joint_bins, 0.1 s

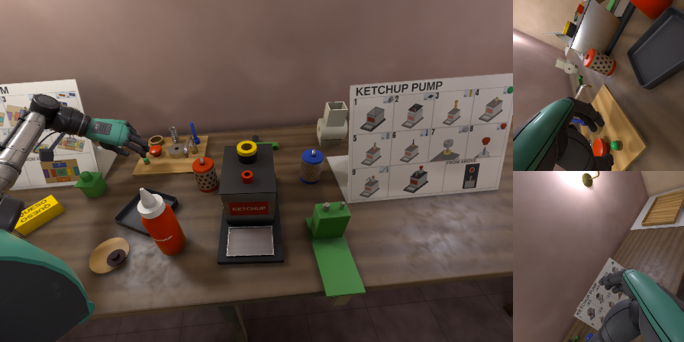R joints 81 72 -12 115 91 -90 109, 421 -265 584, 45 82 -37, 79 -55 -26, 96, tips 15 -12 123, 21 106 124, 4 106 125, -13 107 122, -28 104 102. L joints 33 59 2 47 95 -86 -116, 481 594 76, 40 6 -92, -31 95 -8, 42, tips 15 -19 124, 24 -75 125, 6 -75 125, -9 -40 66, -22 -39 60. Torso joints 262. Base. Head 22 39. Camera 125 32 518, 65 29 -70, 37 -93 -4

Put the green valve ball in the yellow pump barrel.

128 128 128 128 128 128 128 255 128 128 128 128 128 128 128 128 128 128 128 128 128 128 128 137 125 123 117 124 128 122 77 128 128 128 128 128 128 128 128 128 128 128 128 128 128 128 128 128 128 128 128 128
